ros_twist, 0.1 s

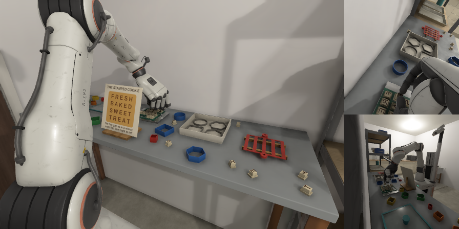R 666 195 865, 24 18 -96, -2 -98 -19, 0, tips 24 51 155, 26 80 157, 9 64 89, -14 60 80, -31 60 72. Base. Camera -25 -268 1189, 81 44 -39, 47 -88 -2

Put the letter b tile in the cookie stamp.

twist: {linear: {x: -0.001, y: -0.002, z: -0.034}, angular: {x: -0.01, y: -0.02, z: 0.03}}
gripper: {position: 0.000}
thumb: {thumb_x: 0.000, thumb_y: 0.000, thumb_z: 0.000}
index: {index_x: 0.000, index_y: 0.000, index_z: 0.000}
middle: {middle_x: 0.000, middle_y: 0.000, middle_z: 0.000}
ring: {ring_x: 0.000, ring_y: 0.000, ring_z: 0.000}
little: {little_x: 0.000, little_y: 0.000, little_z: 0.000}
cmd_vel: {linear: {x: 0.000, y: 0.000}, angular: {z: 0.00}}
